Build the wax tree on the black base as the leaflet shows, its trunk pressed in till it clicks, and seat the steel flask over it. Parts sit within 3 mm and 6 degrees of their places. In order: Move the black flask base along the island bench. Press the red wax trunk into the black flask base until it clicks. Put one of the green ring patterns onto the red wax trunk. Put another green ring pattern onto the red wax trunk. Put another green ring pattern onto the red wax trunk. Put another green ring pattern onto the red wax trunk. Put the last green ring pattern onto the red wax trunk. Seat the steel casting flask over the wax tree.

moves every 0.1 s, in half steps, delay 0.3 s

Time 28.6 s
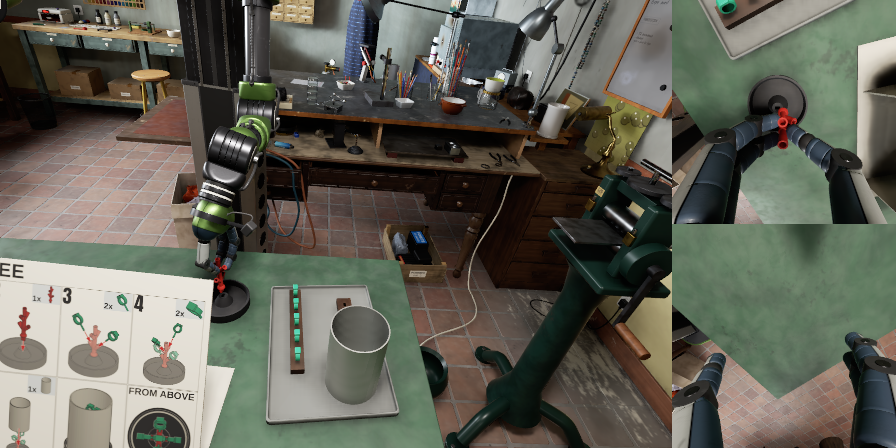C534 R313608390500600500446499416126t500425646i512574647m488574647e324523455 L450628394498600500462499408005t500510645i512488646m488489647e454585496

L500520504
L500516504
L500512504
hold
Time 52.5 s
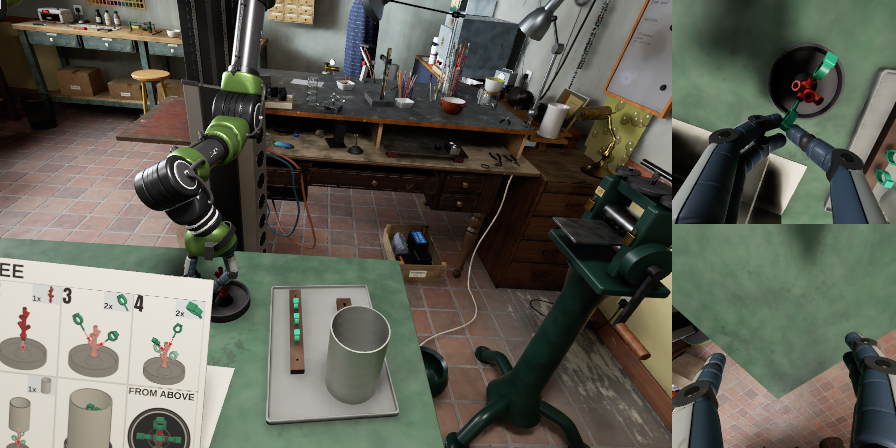C534 R313608390500600500446499416126t500425646i512574647m488574647e324523455 L447635385486599499598514516001t500511645i512490647m488496645e448575469

L502506510
L502504505
hold
hold
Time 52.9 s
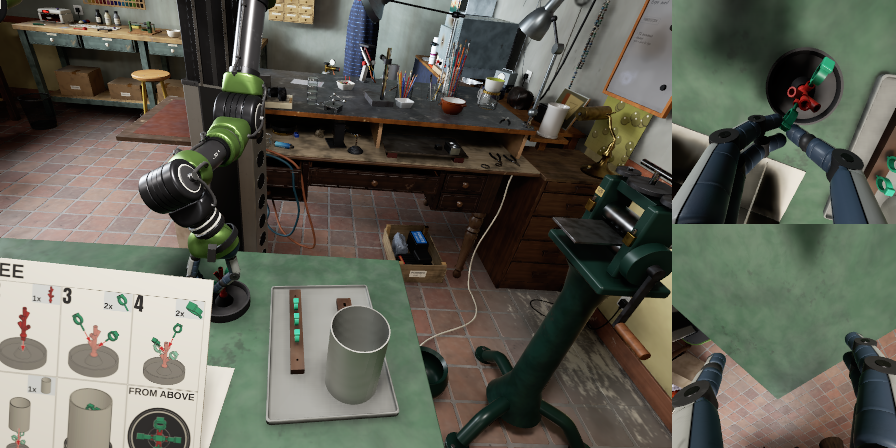C534 R313608390500600500446499416126t500425646i512574647m488574647e324523455 L448636387486599500598514516001t500511645i512490647m488496645e448575470

hold
hold
Lt500499500i500504499
Lt500499500i500501500
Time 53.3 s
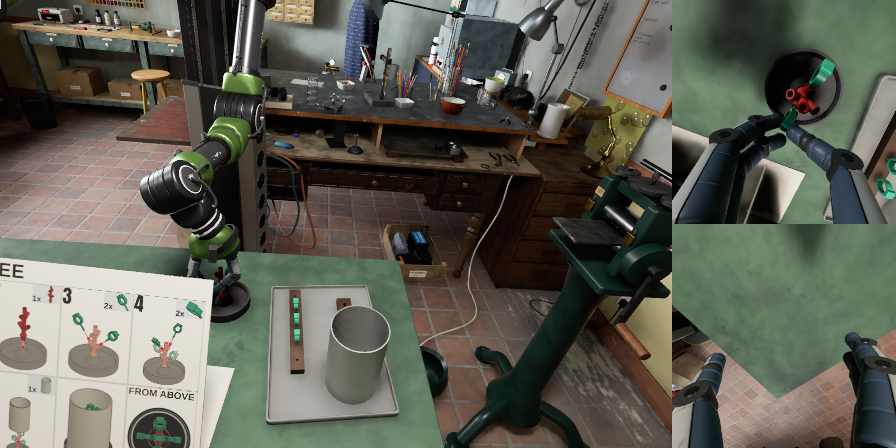C534 R313608390500600500446499416126t500425646i512574647m488574647e324523455 L448637387486599500598514516001t500511645i512490647m488496645e448576471

Lt500502500i500498500m500498500
L499498502t500503500i500497500m500497500
Lt500504500i500496499m500495500
Lt500507500i500494500m500490501
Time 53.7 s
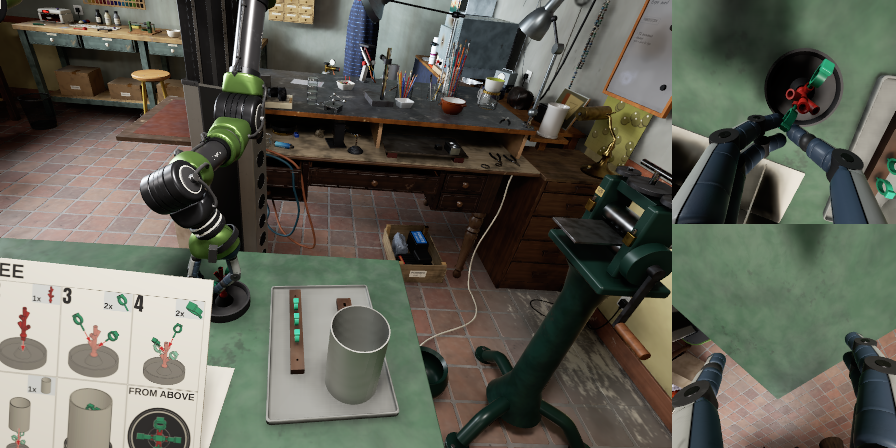C534 R313608390500600500446499416126t500425646i512574647m488574647e324523455 L448637387486599500598514516002t500511645i512489647m488496645e448576471

Lt500505500i500495500m500490501
L501498503m500492501
Lm500495501
hold
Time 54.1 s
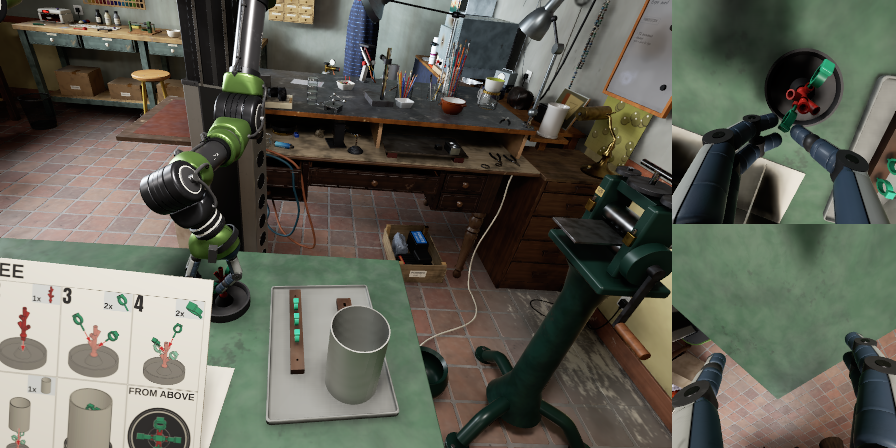C534 R313608390500600500446499416126t500425646i512574647m488574647e324523455 L448637387486599500598514516013t500517645i512484647m488489645e448576471

hold
Lm500499500
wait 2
L498494499t500509500i500491500m500491500
L496488494t500510500i500490500m500490500
L494478486m500491500
L495470478499498502500
